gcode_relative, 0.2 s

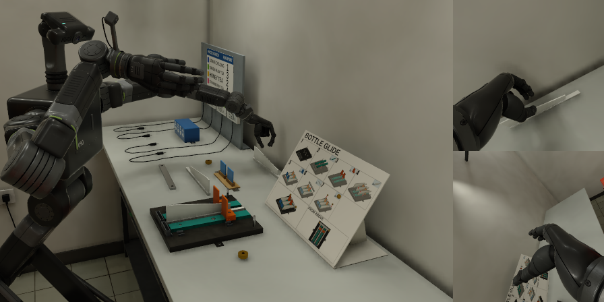R 471 -244 547, 83 54 -11, 54 -84 -8, 96, tips 15 -12 123, 21 106 124, 4 106 125, -13 107 122, -28 104 102. L 639 479 117, 19 -16 -97, -87 -48 -10, 21, tips 15 -29 124, 24 -64 125, 6 -65 126, -10 -40 66, -21 -39 60. Base. Camera 688 -1245 721, -12 93 -35, 99 13 2

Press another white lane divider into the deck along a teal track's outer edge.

T1 G91 G1 X0.3 Y0.2 Z-0.1
T2 G91 G1 X2.1 Y8.0 Z-19.7 A-0.7 B-0.7 C2.1 S20.7
